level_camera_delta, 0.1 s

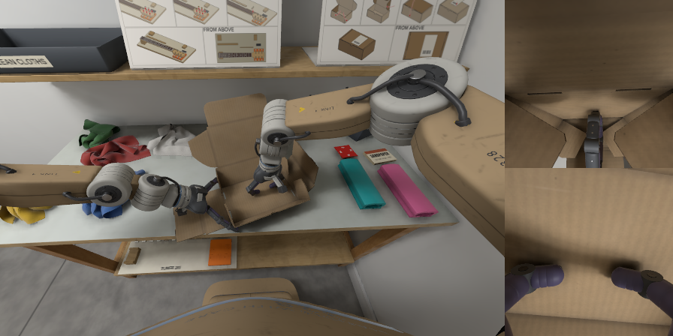R 43 506 335, -4 100 7, -90 -1 -44, 38, tips 0 -29 130, 0 26 130. L -77 497 279, 69 67 26, -35 0 94, 126, tips 0 94 132, 0 -93 136. Base. Head -3 49. Camera 1307, 0 75 66, 100 0 0

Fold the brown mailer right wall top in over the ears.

R498506498499500501503t500501502i500503502 L504493501501500498500t500485508i500526511 B500500500
